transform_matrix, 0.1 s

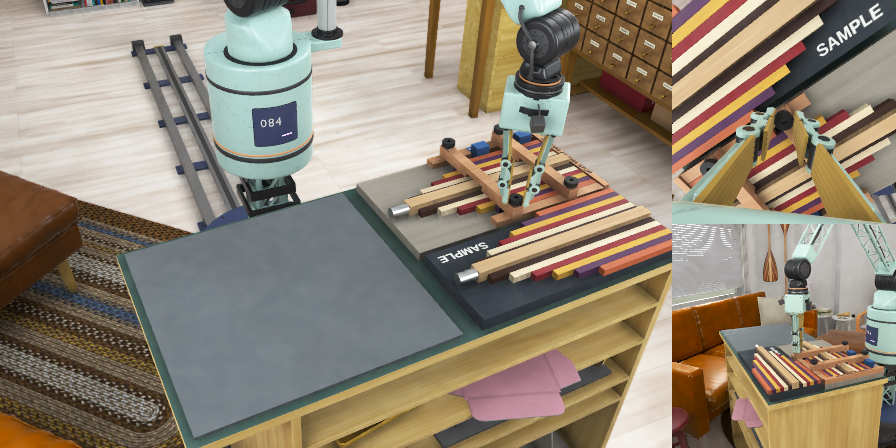R 769 333 95, 0 0 -100, -61 -79 0, 28. Camera 1735 -456 927, -74 29 -61, 37 93 0
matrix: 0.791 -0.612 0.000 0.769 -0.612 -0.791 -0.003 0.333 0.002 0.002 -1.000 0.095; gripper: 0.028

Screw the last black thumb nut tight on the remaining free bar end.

matrix: 0.679 -0.734 0.000 0.769 -0.734 -0.679 -0.003 0.333 0.002 0.002 -1.000 0.095; gripper: 0.017
